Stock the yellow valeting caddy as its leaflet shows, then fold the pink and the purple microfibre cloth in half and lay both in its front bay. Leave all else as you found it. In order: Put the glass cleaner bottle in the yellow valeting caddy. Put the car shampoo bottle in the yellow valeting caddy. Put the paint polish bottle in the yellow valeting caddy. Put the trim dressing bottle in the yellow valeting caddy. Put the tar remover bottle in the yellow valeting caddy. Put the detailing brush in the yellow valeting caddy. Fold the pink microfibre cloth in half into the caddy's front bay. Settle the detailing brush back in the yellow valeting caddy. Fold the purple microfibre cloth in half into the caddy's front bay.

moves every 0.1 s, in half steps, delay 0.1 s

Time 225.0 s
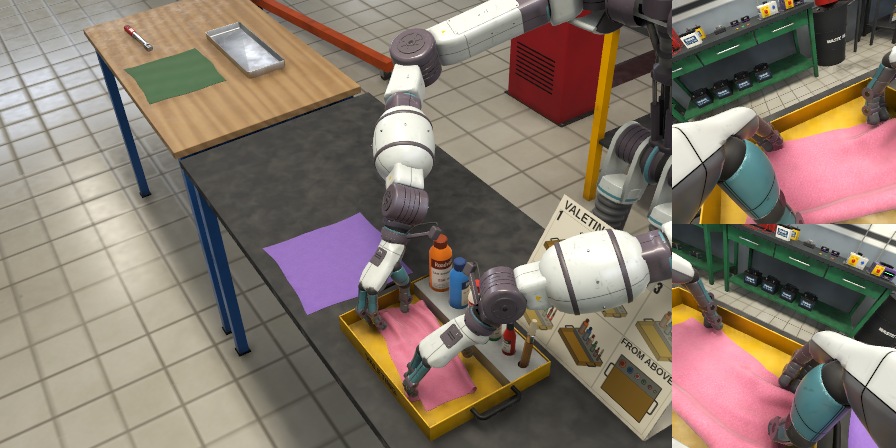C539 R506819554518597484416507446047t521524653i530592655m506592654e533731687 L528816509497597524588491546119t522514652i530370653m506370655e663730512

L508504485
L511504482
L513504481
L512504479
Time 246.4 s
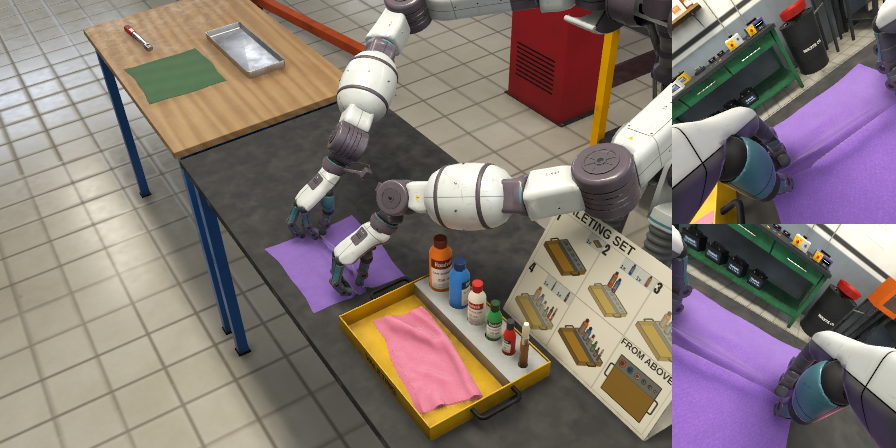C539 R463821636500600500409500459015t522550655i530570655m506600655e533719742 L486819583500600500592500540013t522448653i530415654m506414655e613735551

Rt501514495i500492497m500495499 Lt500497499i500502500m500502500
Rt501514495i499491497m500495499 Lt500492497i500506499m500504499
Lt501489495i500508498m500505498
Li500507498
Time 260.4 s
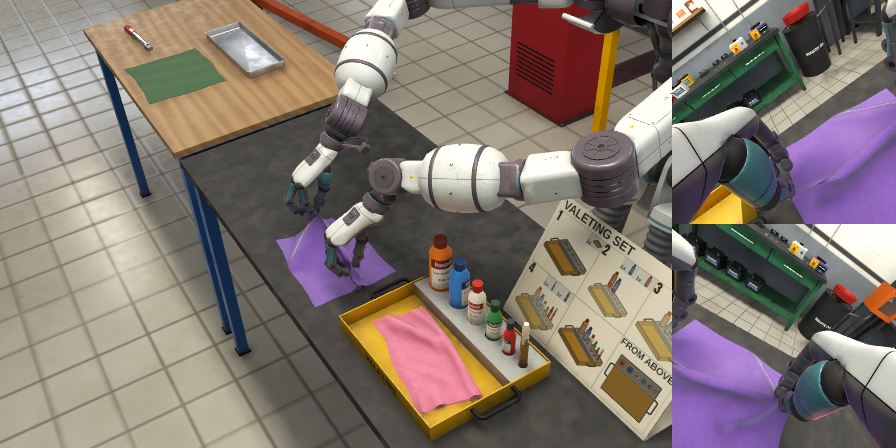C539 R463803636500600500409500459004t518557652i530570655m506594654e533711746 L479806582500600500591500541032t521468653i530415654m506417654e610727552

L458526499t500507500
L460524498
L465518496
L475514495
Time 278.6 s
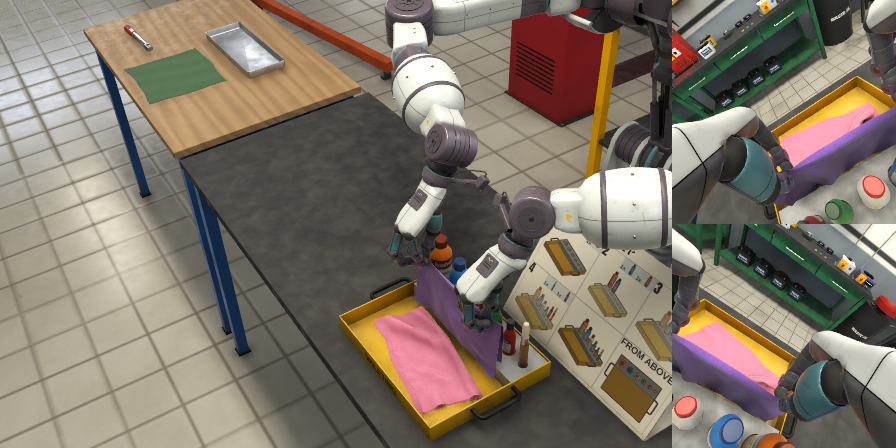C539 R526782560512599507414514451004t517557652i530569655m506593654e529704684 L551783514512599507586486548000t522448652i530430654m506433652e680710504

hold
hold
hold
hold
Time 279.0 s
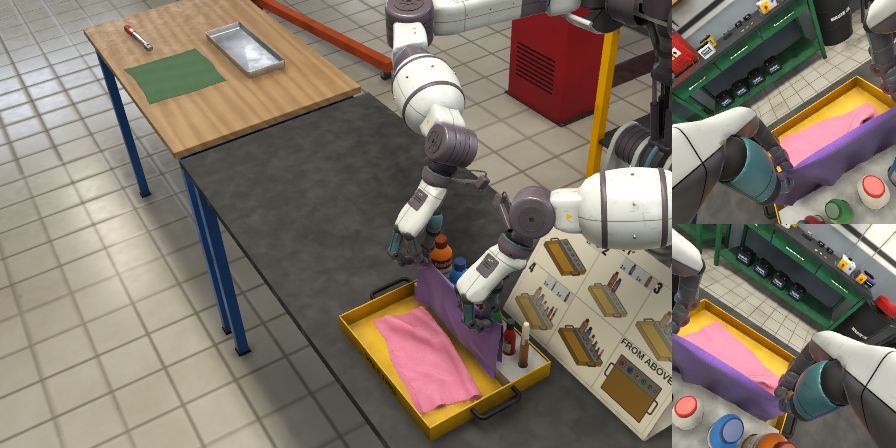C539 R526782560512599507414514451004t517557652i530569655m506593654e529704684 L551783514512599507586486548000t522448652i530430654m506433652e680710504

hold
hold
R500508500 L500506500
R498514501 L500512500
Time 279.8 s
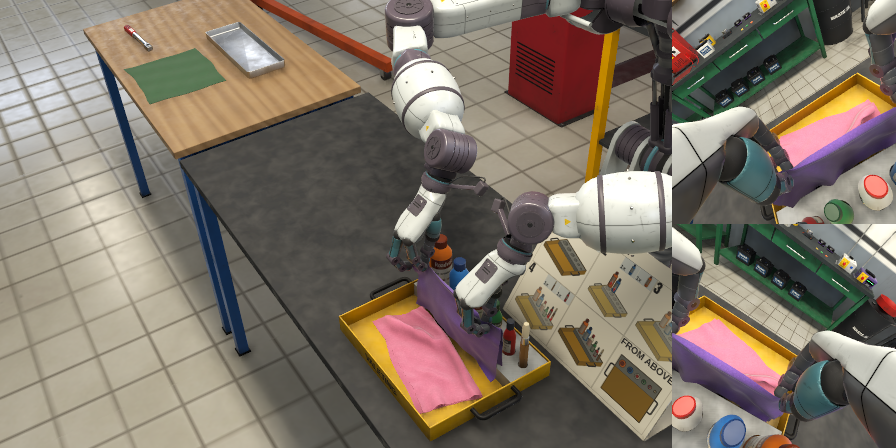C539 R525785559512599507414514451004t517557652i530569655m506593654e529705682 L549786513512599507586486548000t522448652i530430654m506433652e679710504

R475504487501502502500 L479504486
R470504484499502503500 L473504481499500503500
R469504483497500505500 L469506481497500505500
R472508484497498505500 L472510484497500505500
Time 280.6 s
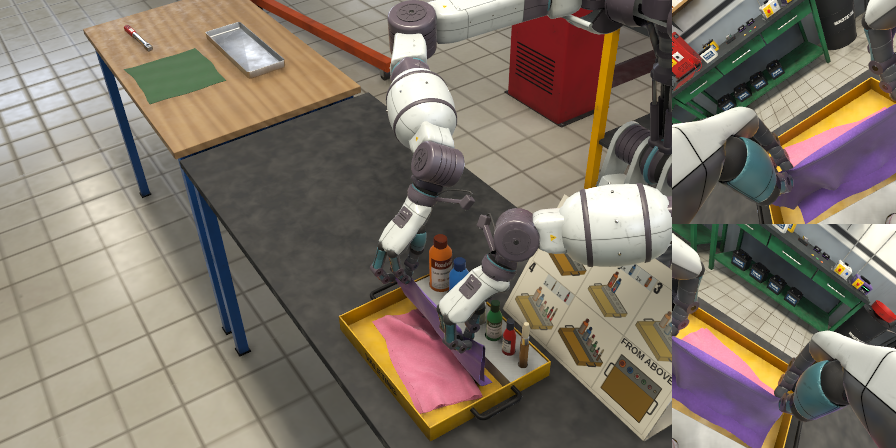C539 R516788554507600505413509452004t517557652i530569655m506593654e531708678 L541791507508600505587491548000t522448652i530430654m506433652e673714506

R525506511497500505500e497496511 L525522511497500505500
R530502514497500505500e496498514 L530516514497500505500
R532504515497500503500e496502514 L532514515497500503500
R525502513497500503500 L525510513497500503500
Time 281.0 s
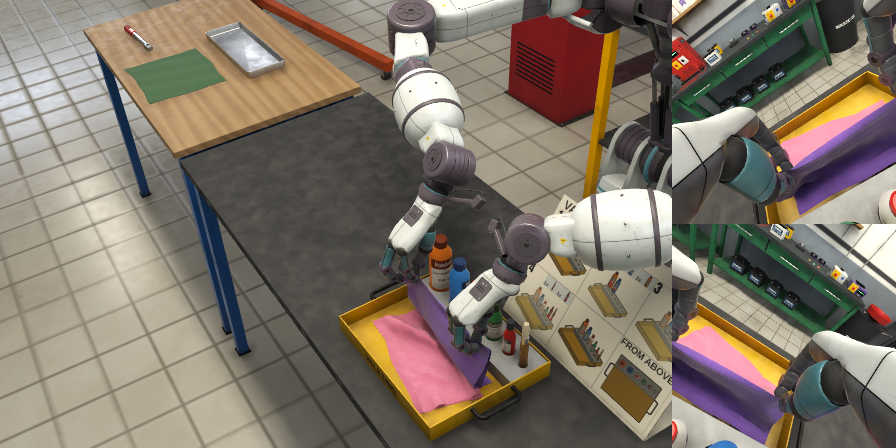C539 R523789556504600502413504451004t517557652i530569655m506593654e530708681 L547795510504600502587495549000t522448652i530430654m506433652e679716505

R513500508 L515504508
hold
hold
hold
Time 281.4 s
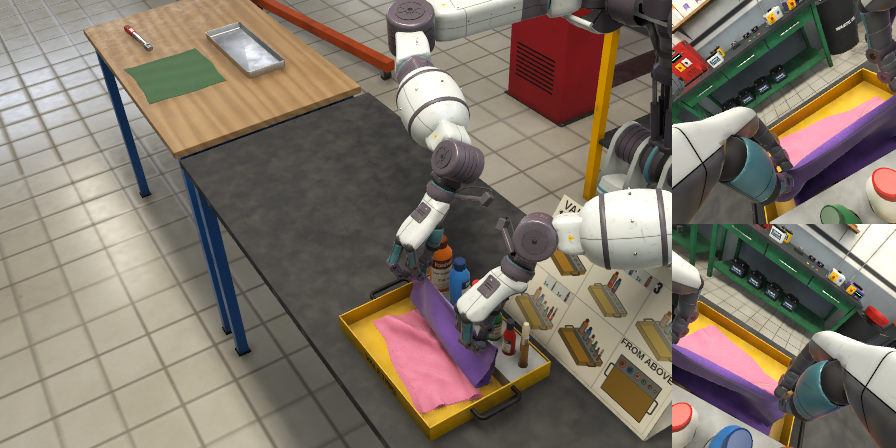C539 R524790557503600501413503451004t517557652i530569655m506593654e530708682 L548796511504600502587496549000t522448652i530430654m506433652e681717504

hold
hold
L500500500
hold
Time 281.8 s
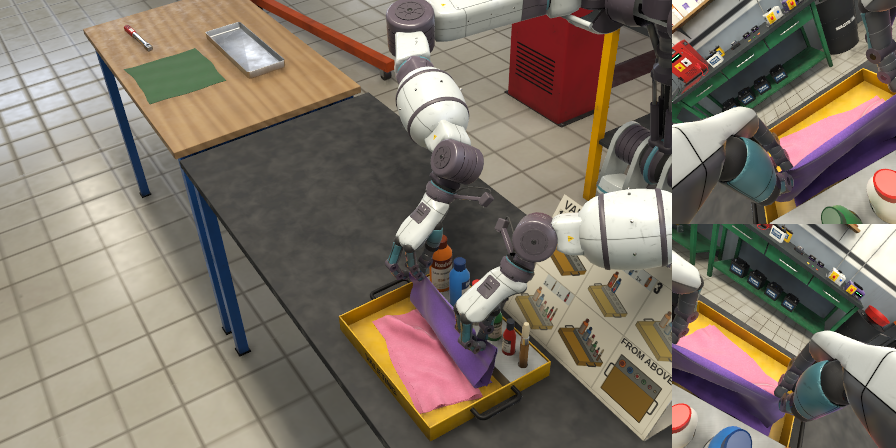C539 R524789557503600501413503451004t517557652i530569655m506593654e530708682 L548795511504600502587496549000t522448652i530430654m506433652e681717504

hold
hold
R501494502 L503494501e502490499
R503488503 L503488503501500502500
R506486505 L506484505
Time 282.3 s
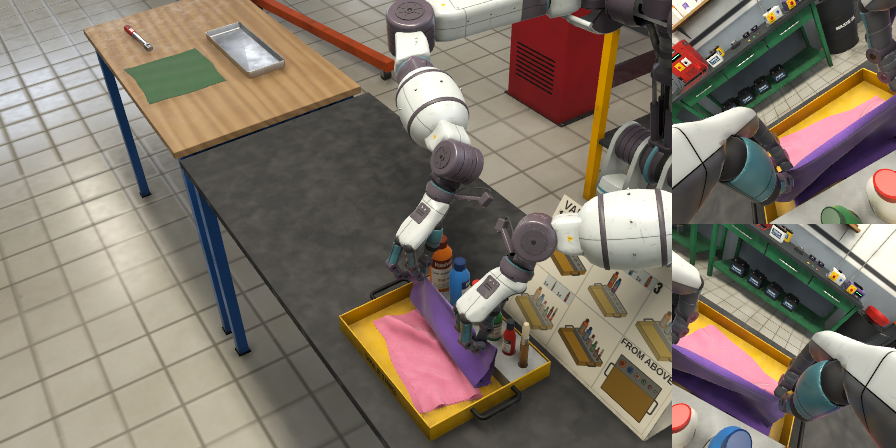C539 R524789557503600502413503451004t517557652i530569655m506593654e530707682 L548795511504600502587496549000t522448652i530430654m506433652e682715504

R509494508 L510492505
R506498506 L508498504
R503500501
R502502499 L503502501
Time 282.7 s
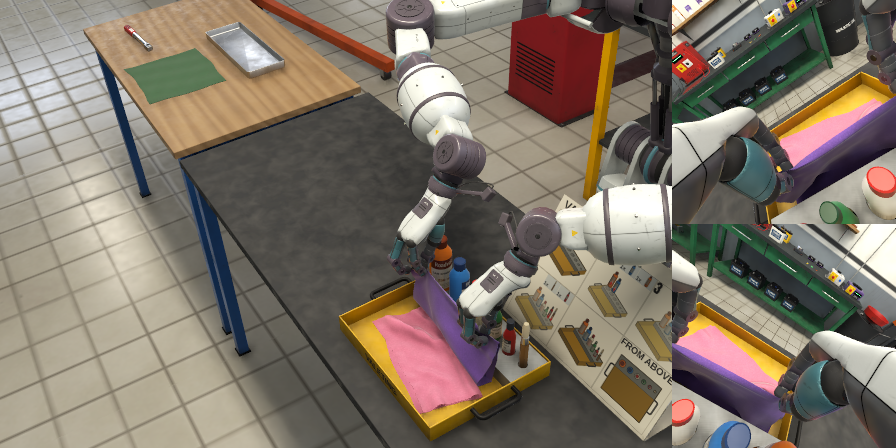C539 R525787558503600501413503451004t517557652i530569655m506593654e530707683 L550793512503600502587497549000t522448652i530430654m506433652e683715504

hold
hold
hold
hold
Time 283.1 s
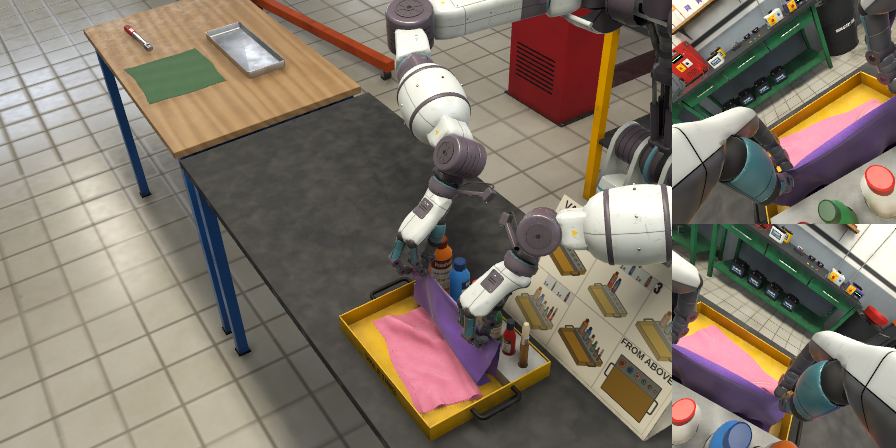C539 R525787558503600502413503451004t517557652i530569655m506593654e530707683 L550793512503600502587497549000t522448652i530430654m506433652e683715504

hold
hold
hold
hold
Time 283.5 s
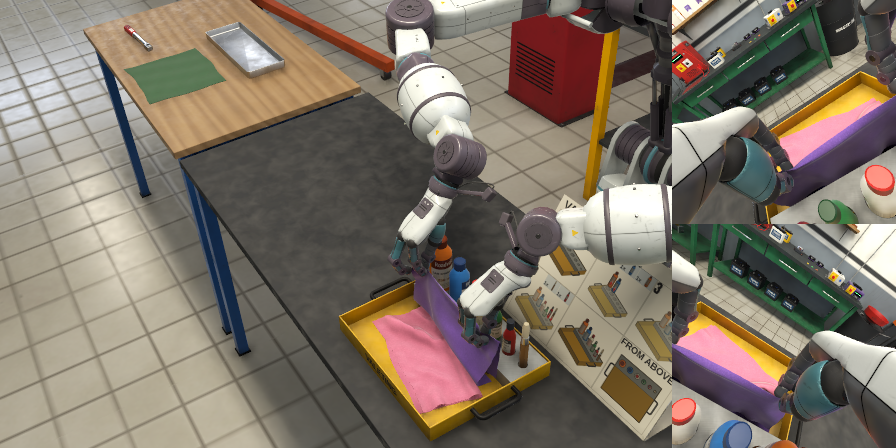C539 R525788558503600502413504451004t517557652i530569655m506593654e530707683 L550793512503600502587496549000t522448652i530430654m506433652e683715504

hold
hold
hold
hold
hold
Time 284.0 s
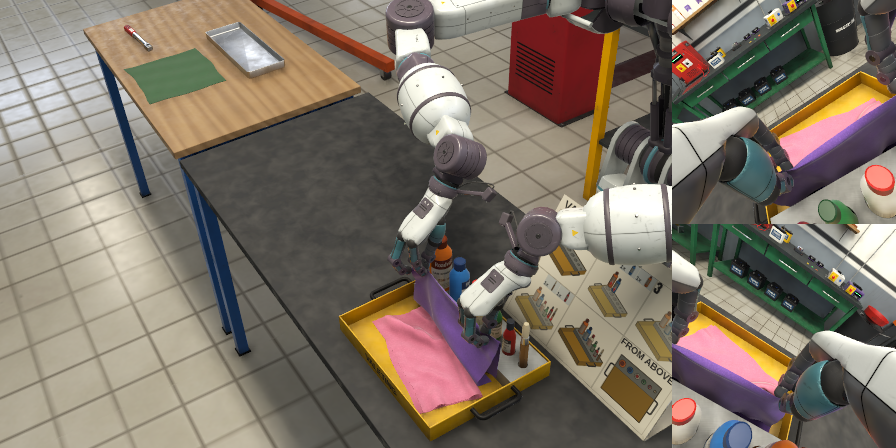C539 R525788558503600502413503451004t517557652i530569655m506593654e530707683 L550793512503600502587496549000t522448652i530430654m506433652e683715504

hold
R501508502 L500510500
R501516504 L498520501
R499520503 L498524501
R493518498 L495518497
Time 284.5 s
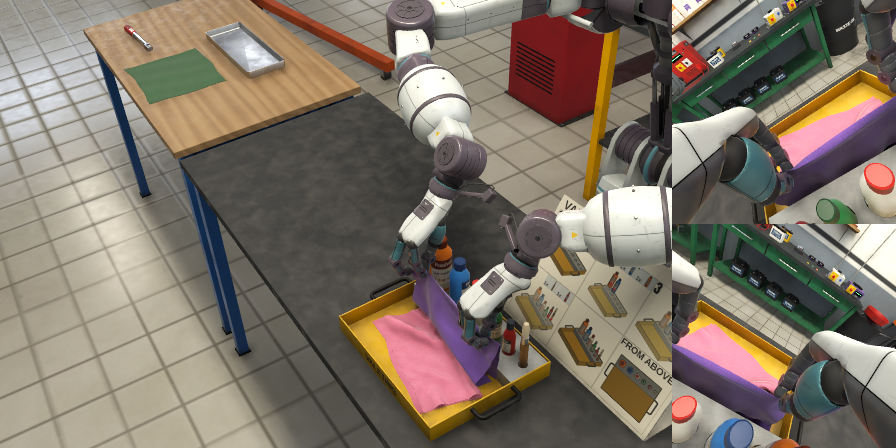C539 R526790559503600502413504451004t517557652i530569655m506593654e530709683 L550796513503600502587496549000t522448652i530430654m506433652e683717504

R485514492 L485514492
R477512488 L479514488
R470512486501498502500e502502487 L477514488498498501500
R470520486499496504500e503504489 L477518488497496503500
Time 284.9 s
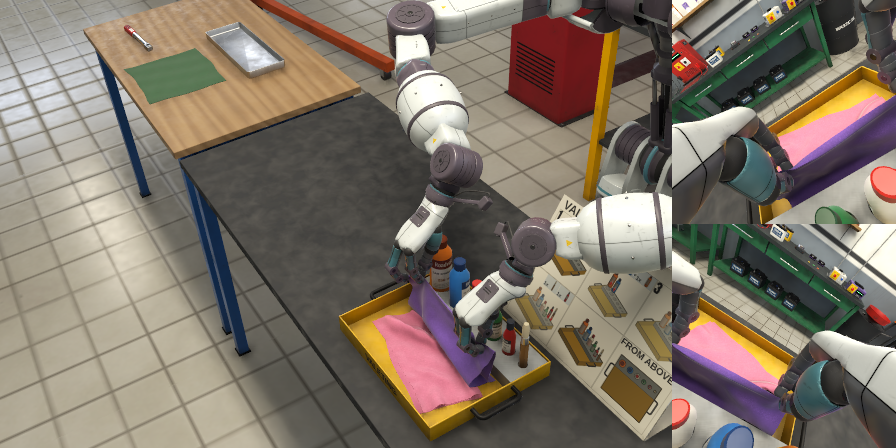C539 R521793556503600502413504451004t517557652i530569655m506593654e530710681 L546799510503600502587497549000t522448652i530430654m506433652e679719505

R472530486497496505500e503514491 L480526490497496505500
R472536484497494505500e503522491 L481530487497494505500
R467546481497492505500e505526488 L477534486497492505500e477516507
R460554479495492506500e508530485 L474536483497492505500e472516511
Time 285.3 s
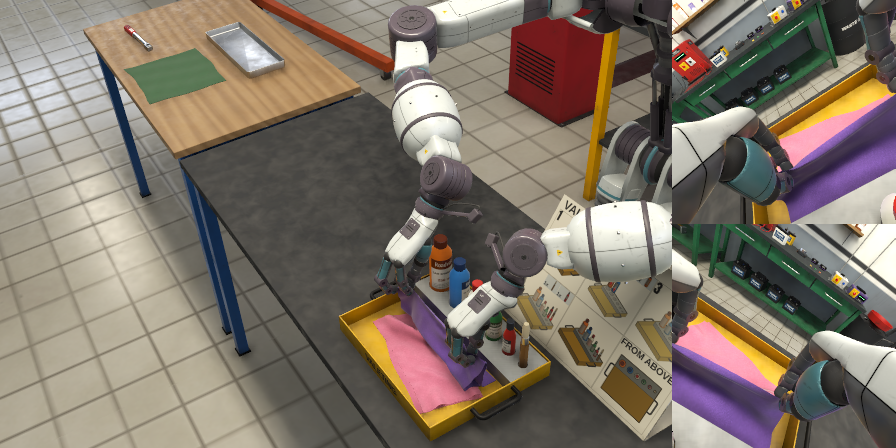C539 R515800553500600501415501447004t517557652i530569655m506593654e531714678 L542805508500600500585500552000t522448652i530430654m506433652e675722507

R455554479495492506500 L470534484497492505500
R455552477497492505500 L470534486497490505500
R460548479497490505500 L475530487497490505500
R464538480497490505500 L480520490497490505500
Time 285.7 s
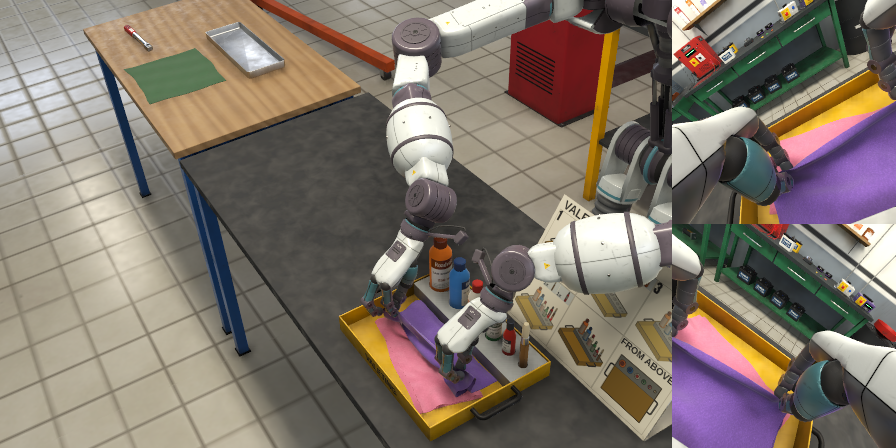C539 R506811548497600500418497442004t517557652i530569655m506593654e534721674 L535812505497600499581503558000t522448652i530430654m506433652e669727510

R475524487497492503500 L487510494497492503500
R485514492 L494508495
hold
hold
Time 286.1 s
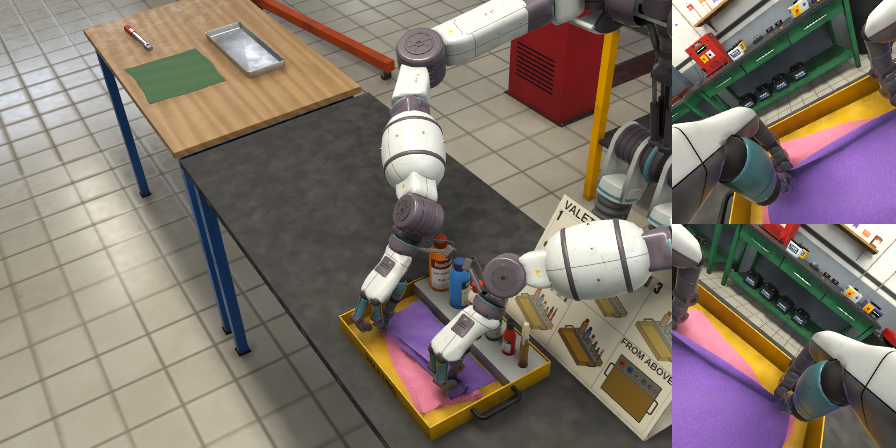C539 R501816545496600498421495438004t517557652i530569655m506593654e535724672 L533815503496600497579505561000t522448652i530430654m506433652e667729511

L500500500
hold
hold
hold
hold
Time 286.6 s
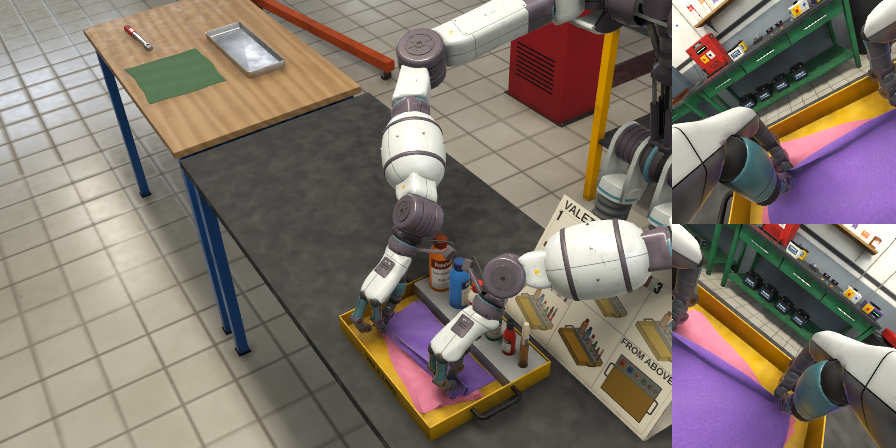C539 R501816545495600498421495439004t517557652i530569655m506593654e535724672 L533815503496600497579505561000t522448652i530430654m506433652e667729511

L499498498
R498498501t505503498i500495498m500499500 L497498497t500498499i500504499m500497501
R497496499t504487501i500507500m500497501 L492498494t500511501i500493500m500488502
R497496499t505476501i500517500m500495501 L489498493t499522501i500484500m500481502
R498492501500502500500t504475501i500519500e498490501 L487494492500502500500t499523501i500482500m500482501
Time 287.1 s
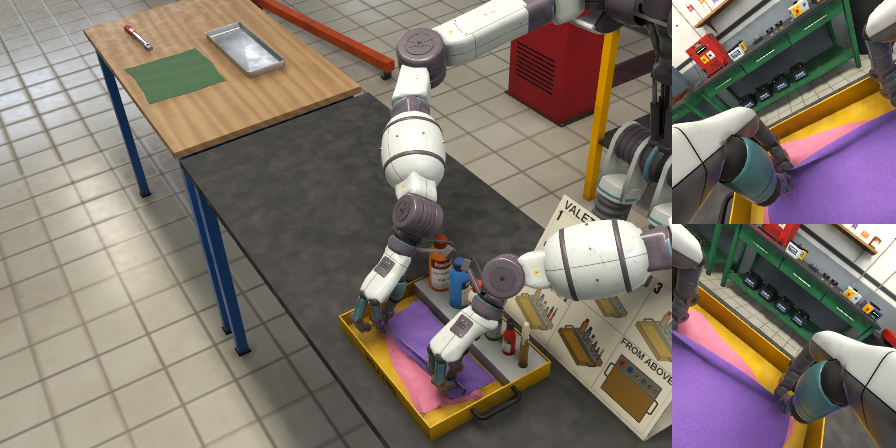C539 R501815545495600498421495439016t521547653i530575655m506591654e535723672 L531814502496600497579505561014t522457653i530424654m506423654e665729511

R498486501t501480501e496486501 L484490490
R498476501498504501500t500490500e497484503 L484482488500504500500t500506500
R499470504500506500500t500496500 L486474490500506500500
R500460506500506500500 L493462492500508500500
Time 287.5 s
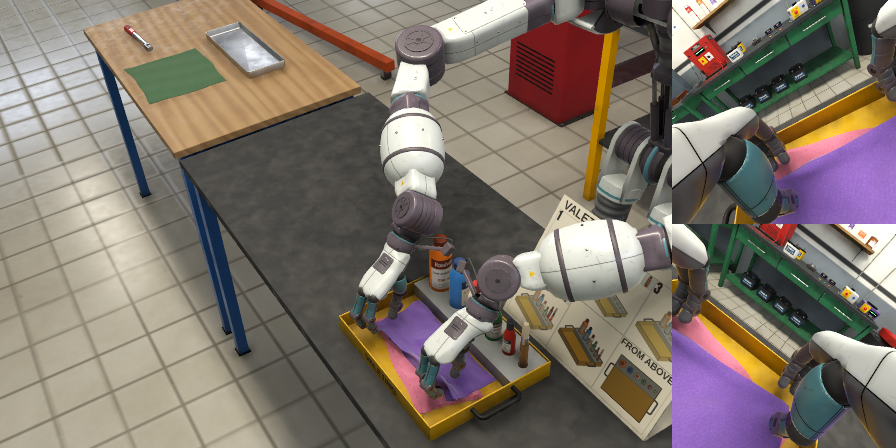C539 R500812546495600497420494441040t522528653i530588654m506588654e534720673 L528811500496600497580505559040t521472653i530412654m506412654e663727512

R504454507499508498500 L500456494500508500500e507472489
R507450510499510498500 L505446494500508500500e513466488
R507448510500510500500 L508440498500510500500e519468486
R509454514500510500500 L514446498500510500500e523472486
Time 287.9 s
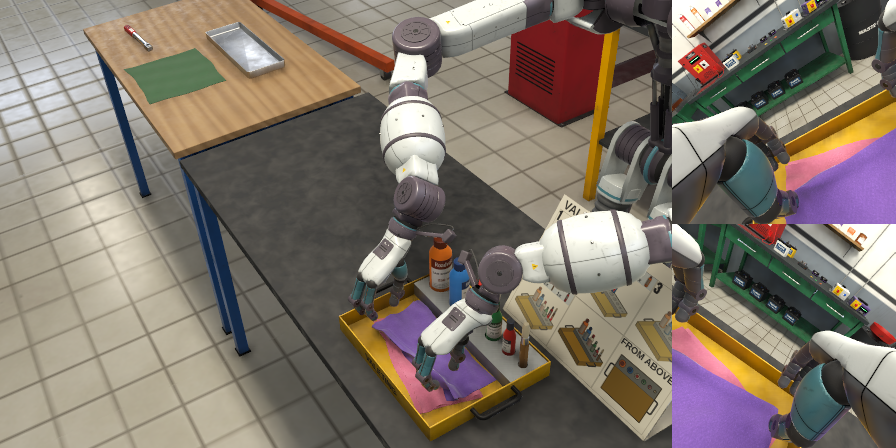C539 R501801547495600497416494446040t522528653i530589654m506588654e532715675 L528801499495600497584505554040t521472653i530412654m506412654e666720509

R511468515502510499500 L516462499500510500500
R504478507 L508476498500508500500
R502492499500502500500 L502490499
hold
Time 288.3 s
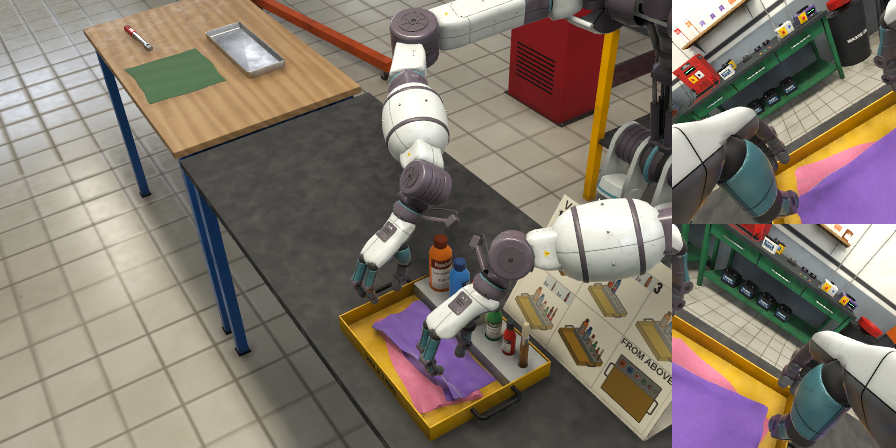C539 R503795550495600497413494451040t522528653i530589654m506588654e532713677 L531793498495600497587505549040t521472653i530411654m506412654e669717508

hold
hold
hold
hold
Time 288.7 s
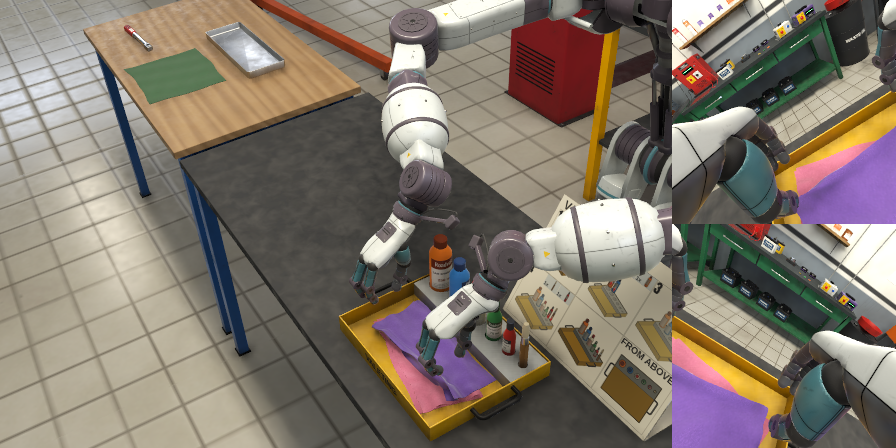C539 R503795550495600497413494451040t522528653i530589654m506588654e532713677 L531793498495600498587505549040t521472653i530411654m506412654e669717508

L501500502
R500500500
L500500500
hold
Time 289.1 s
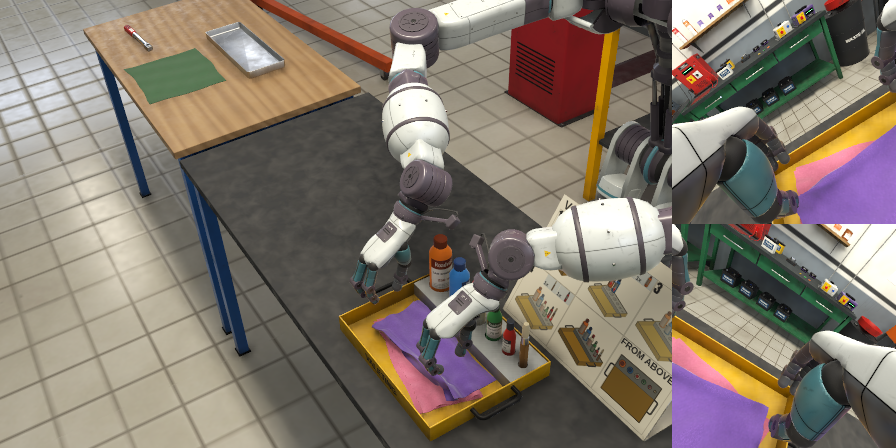C539 R503795550495600497413494451040t522528653i530589654m506588654e532713677 L531794499496600498587505549040t521472653i530411654m506412654e669717508

hold
R501478502t500496500i500503500m500504500 L502478499t500504500i500496500m500496500
R499454504t500493500i500507500m500507500e495470506 L503456497t500508500i500493500m500492500
R498430507t500490500i500510500m500510500e494456513 L505430494t500511500i500490500m500490500
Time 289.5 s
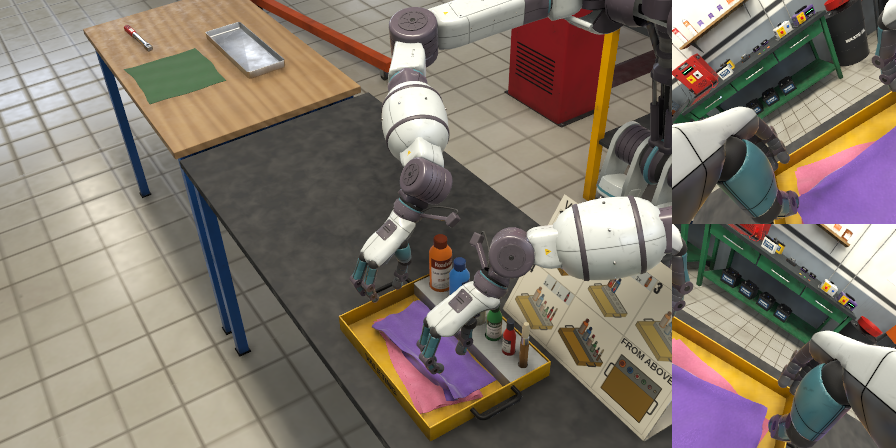C539 R503791550495600497413494451047t521525653i530592655m506592655e531710678 L531789498495600497587505549047t521475653i530408654m506408654e670715507

R500420515t500489500i500511500m500511500e493454519 L511418494t500512500i500489500m500489500
R502416520t500488500i500511500m500511500e491456526 L518416492t500512500i500489500m500489500
R503412524t500489500i500510500m500510500e491454530 L521412487t500510500i500490500m500490500
R505418530t500493500e492456534 L527418487m500494500
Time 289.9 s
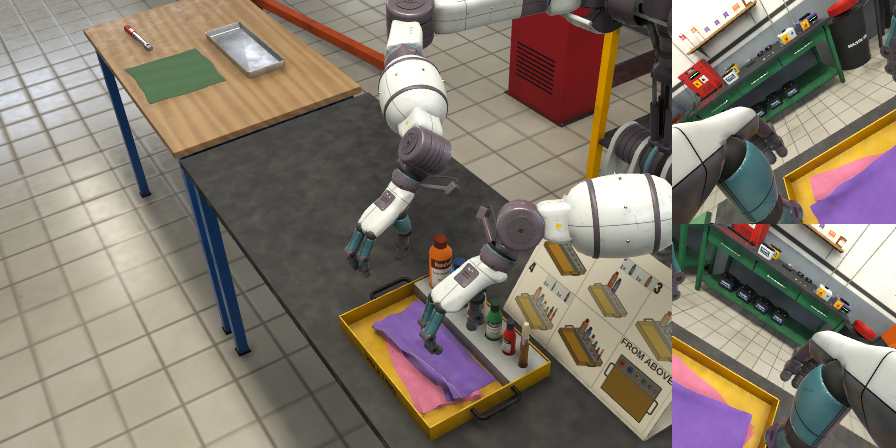C539 R503772554495600497413494451074t521511653i530605655m506605655e529700684 L535771497495600497587506549075t521490653i530395654m506394655e675707505

R507420536e492456540 L534420483i500497500
R508422546e494458548 L541422483
R513434553e494464552 L551434482
R513452548 L548452485
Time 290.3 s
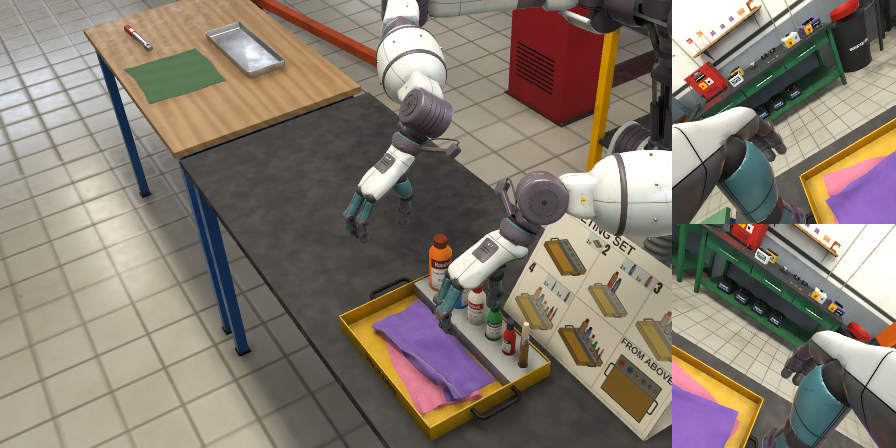C539 R505755565495600497413494451080t521508653i530608655m506608655e528691694 L545753493495600497587506549080t521492653i530392654m506392654e685700502

R513474540 L541476489
R505488522 L520488491
hold
L497502499
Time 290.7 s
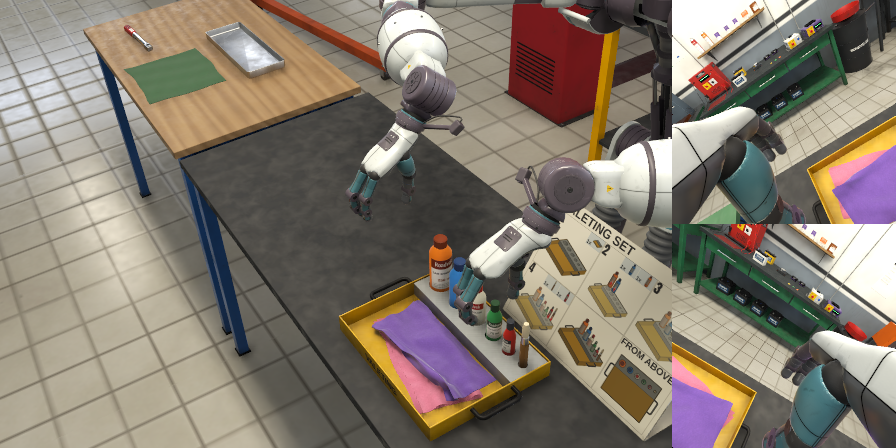C539 R507752569495600497413494451080t521508653i530608655m506608655e527689700 L549751492495600498587506549080t521493653i530392654m506392654e690699502

hold
hold
hold
hold
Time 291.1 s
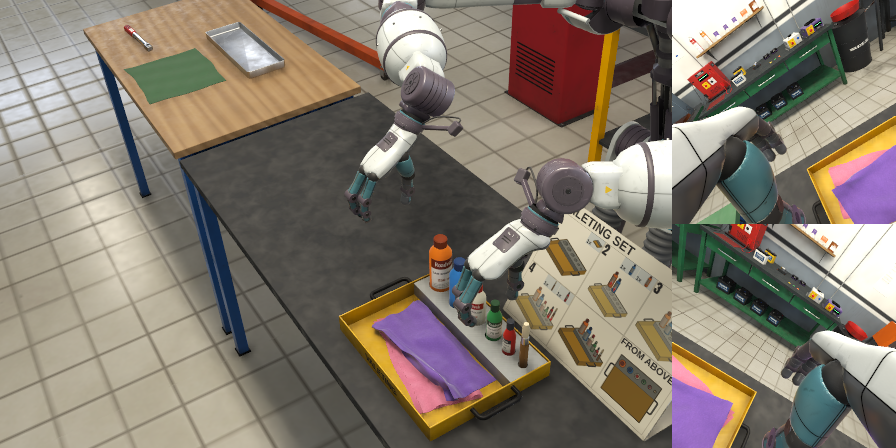C539 R506752569495600497413494451080t521508653i530608655m506608655e527689700 L549751492495600498587505549080t521493653i530392654m506392654e690699501

hold
hold
hold
hold
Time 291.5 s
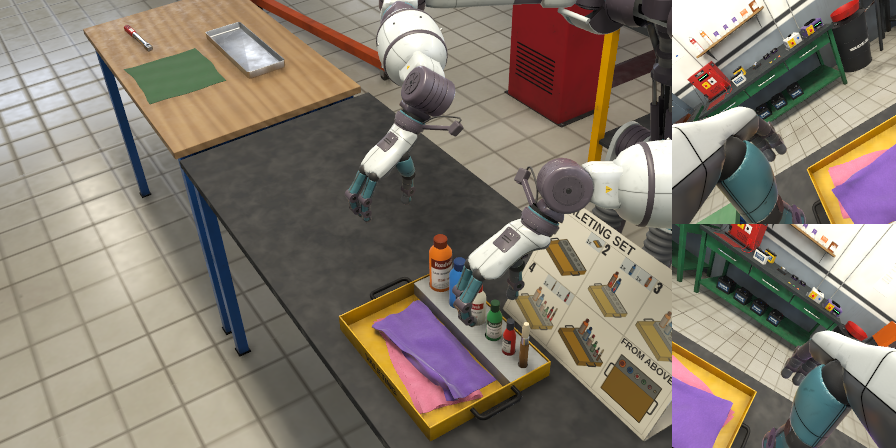C539 R506753569495600497413495451080t521508653i530608655m506608655e527689699 L549751492495600498587505549080t521493653i530392654m506392654e690699502

hold
hold
hold
hold
hold
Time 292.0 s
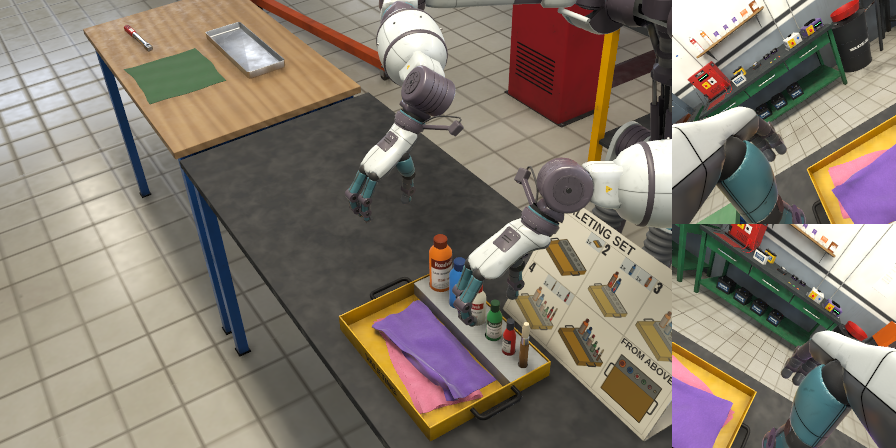C539 R506753569495600497413494451080t521508653i530608655m506608655e527689699 L549751492495600498587505549080t521493653i530392654m506392654e690699502

hold
hold
hold
hold
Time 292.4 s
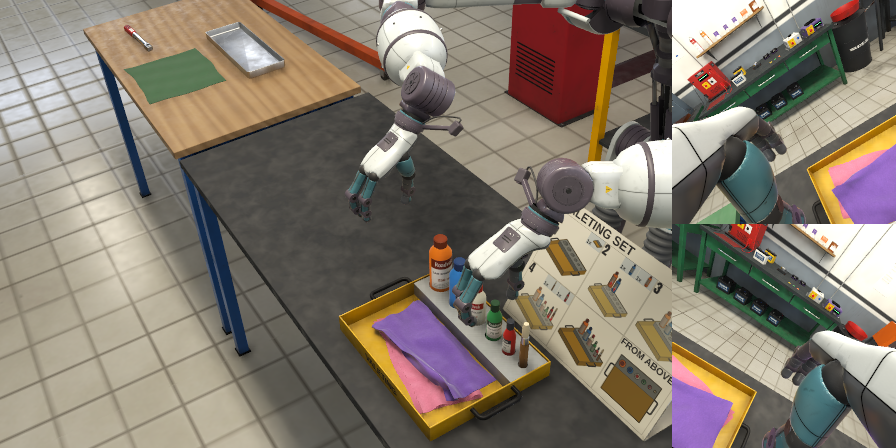C539 R506753569495600497413494451080t521508653i530608655m506608655e527689699 L549751492495600498587505549080t521493653i530392654m506392654e690699502

done
